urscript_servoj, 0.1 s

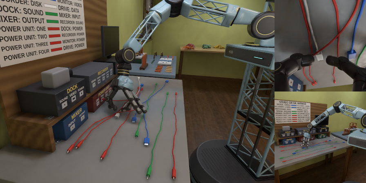R joints 30 74 48 87 -44 32 -122, 835 111 26, 13 39 -91, -85 51 9, 25, tips 0 -25 158, 30 125 157, 0 23 160, -30 123 159. Torso joints 583. Camera 847 884 421, -12 -93 -35, -99 12 2
servoj([0.5219, 1.2872, 0.8360, 1.5187, -0.7732, 0.5512, -2.1364])
rq_move(214)
set_thumb([0.000, -0.025, 0.158])
set_index([0.030, 0.125, 0.157])
set_middle([0.000, 0.023, 0.160])
set_ring([-0.030, 0.123, 0.159])
set_torso([0.583])

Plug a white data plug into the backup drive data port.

servoj([0.5466, 1.3130, 0.8681, 1.4973, -0.7775, 0.6031, -2.2225])
set_ring([-0.030, 0.125, 0.157])
